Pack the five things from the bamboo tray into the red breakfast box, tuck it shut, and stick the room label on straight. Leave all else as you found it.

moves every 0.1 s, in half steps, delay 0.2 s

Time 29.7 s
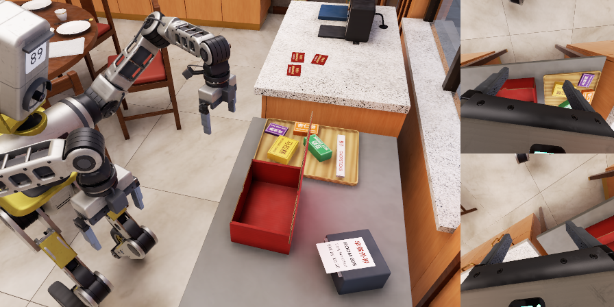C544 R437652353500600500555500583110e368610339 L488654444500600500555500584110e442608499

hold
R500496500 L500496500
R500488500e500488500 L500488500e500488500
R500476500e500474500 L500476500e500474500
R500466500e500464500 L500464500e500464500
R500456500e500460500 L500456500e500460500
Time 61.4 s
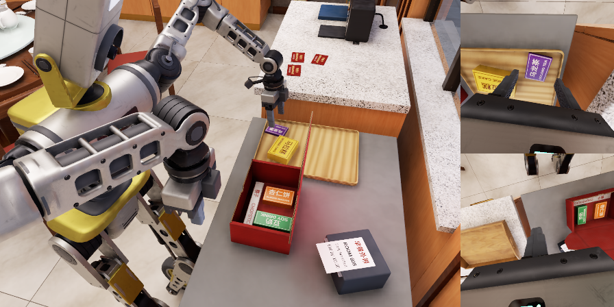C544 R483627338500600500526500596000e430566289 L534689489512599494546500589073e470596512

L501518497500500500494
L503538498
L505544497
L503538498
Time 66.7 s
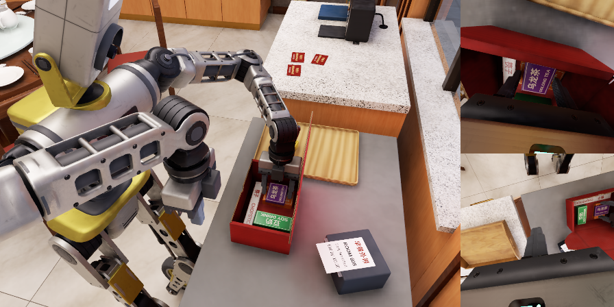C544 R483627338500600500526500596000e431565289 L528696410496599487596500474063e507633485

L494468506
L490442514
L477428534500504500500
L467428556500508500500
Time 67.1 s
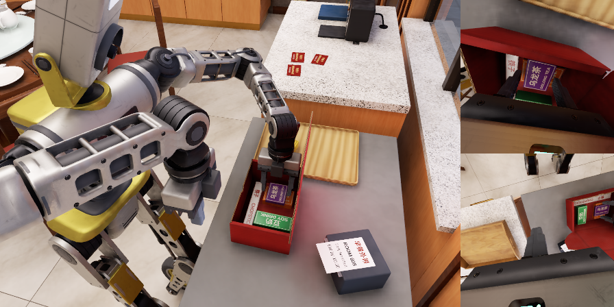C544 R483627338500600500526500596000e431565289 L527691410497599486596500474063e507632486

L467438573501510502500
L476452586501512502503
L497474596500514500500
L518496599500514500509
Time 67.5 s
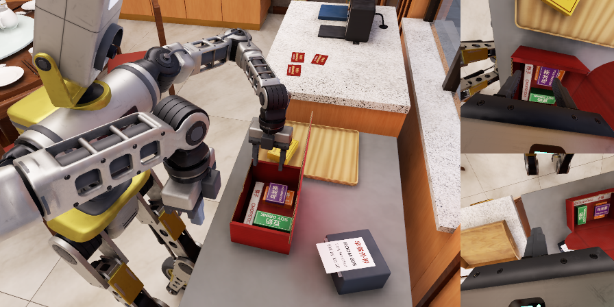C544 R483627338500600500526500596000e431565289 L521677423496599487595500468065e500621496

L536516594501514502500
L546530587501512502515
L554540581500512500500
L556542576500510500500
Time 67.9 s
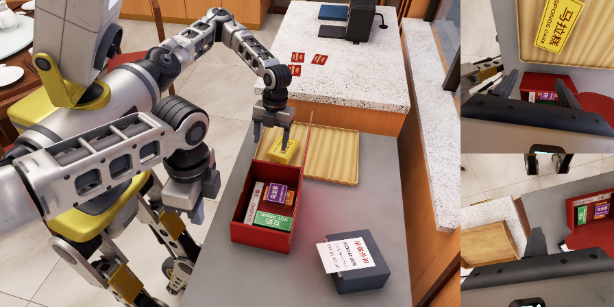C544 R483627338500600500526500596000e431566289 L524676442494599487591500460075e487609507

L547536560500508500500
L535528542502506499500
L517514522502504499500
L504504507
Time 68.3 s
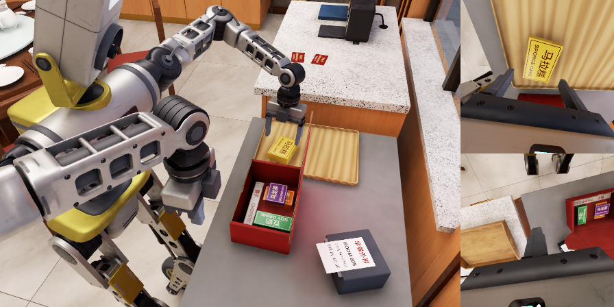C544 R483627338500600500526500596000e431565289 L537685459493599487588500452090e486608507

hold
hold
R503498501498508501500 L502518499500500500497
R507498503498518501500 L501538497
R509496503497528502500 L499544498
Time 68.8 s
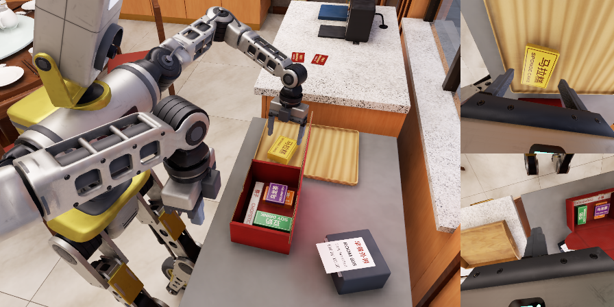C544 R483627338500600500526500596000e431565289 L538686460493599488587500451090e486609507

R512494504495534503500 L499538498
R512492504494538502500e511480527 L499532498
R512492504495538503500e509480528 L499528498500500500479
R513492506495538503500 L499516498
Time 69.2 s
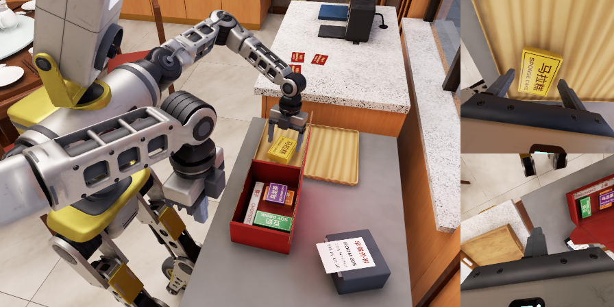C544 R485626339499600498541502591000e433563292 L538694460493599488587500451087e488612506

R513494506495538503500 L499502498
R513494506495538503500 L499474491500498500500
R511492505496538505500 L497442481500496500500
R511492505496538505500 L491418461499492498500
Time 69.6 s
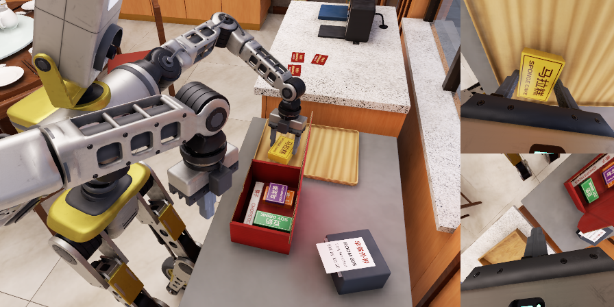C544 R488625340495600494568508573000e435560298 L538697460493599488587500451068e489613506

R511492505498538504500e511488524 L483414439500490500500
R513494506498538504500 L482424423500490500500
R512494507498538504500 L479438411500492500500
R512494507497538507500 L478456402500492500500e544530473
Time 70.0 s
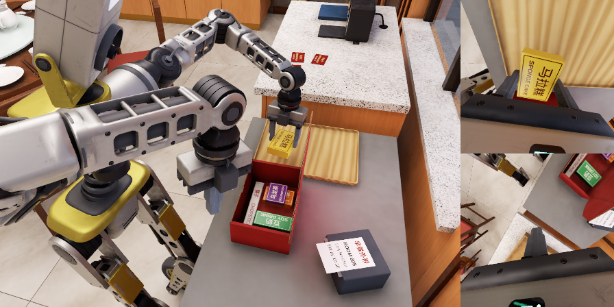C544 R490623341489599494586512550000e438558303 L536682451494599488590500456068e488611506

R512492507497538507500 L476470396498492501500e554536459
R512492507499538506500 L475484394498492501500e562540444
R512494507499538506500 L473494391501494502500e566540434
R512494507501538504500 L473500391500492500500
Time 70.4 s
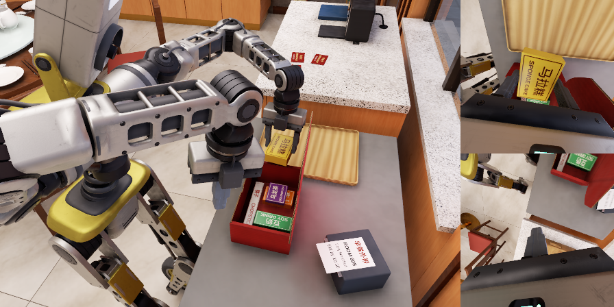C544 R493621343484599496596517523000e441557307 L531672431495599487592500462068e497617500

R512494507501538504500 L474506392500490500500
R512492507502538506500 L474510392498490501500
R513492508502536506500e511498517 L475510394498490501500
R513492508502536506500 L480508412500492500500
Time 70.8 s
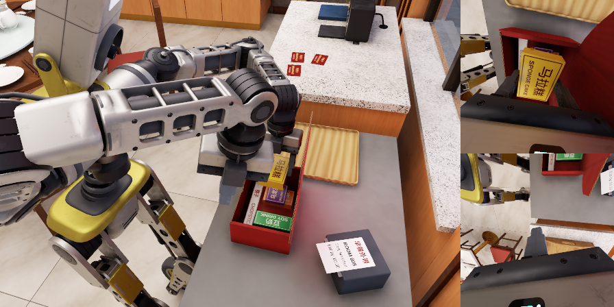C544 R496620344480598501598520495000e443557310 L525672407496599487595500468068e511625484

R513492508501538504500 L485506438500494500500
R513494508502538506500 L492502467
R513494508502536506500
R510494508502530503500
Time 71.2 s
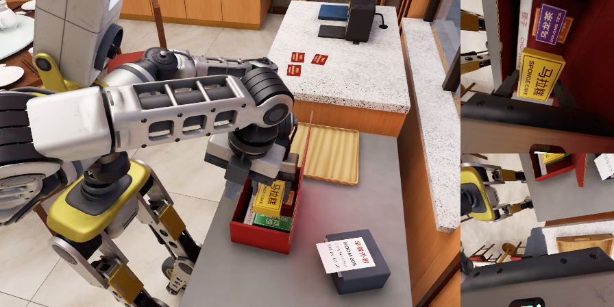C544 R498618346476597508591525468000e445557313 L521674388496599487596500473068e518631466

R506496506501522502500
R504498502501512502500
hold
hold
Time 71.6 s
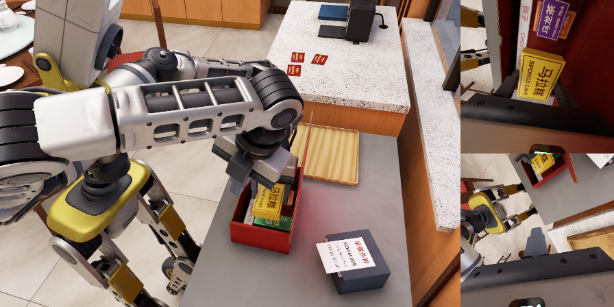C544 R500617347476596515581528448000e446557314 L520674387496599487596500474068e519632465

hold
L502528499
R501500502 L504554499
R508500509500508500500 L504564499
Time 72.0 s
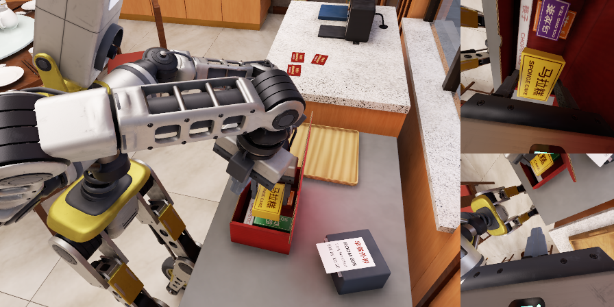C544 R501617347476596516580529447000e447557314 L520674387496599487596500474068e519632465

R517500518501516502500 L505556497
R526502528502526503500 L503542498
R533504538505534504500 L502526499499500498510
R536504543505536504500e528522513 L501512502
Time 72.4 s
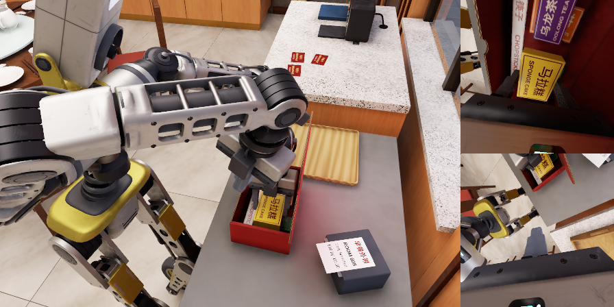C544 R502617349476596518577530443000e448558315 L521686387496599487596501473068e517636465

R538502542505536504500e529524512 L498498504
R538504539505538504500 L493470512
R538504542504538502500 L487444523
R538502542504536502500 L474436551502494503500
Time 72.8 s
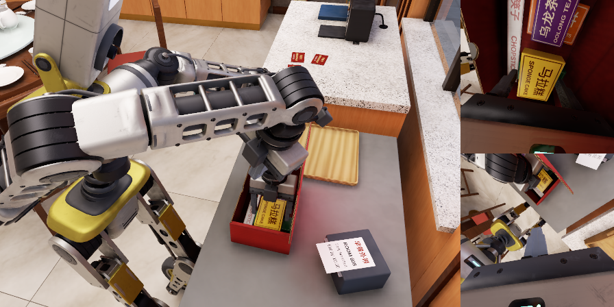C544 R510618358479594527558534426000e454562319 L521689387497599486596500473078e516638466

R539502541506536501500 L463442575503488508500
R539502541506538501500 L460450592504482509500
R539502541506538501500 L465456598503478512500
R539504541506536501500e518518517 L475462603504474514500
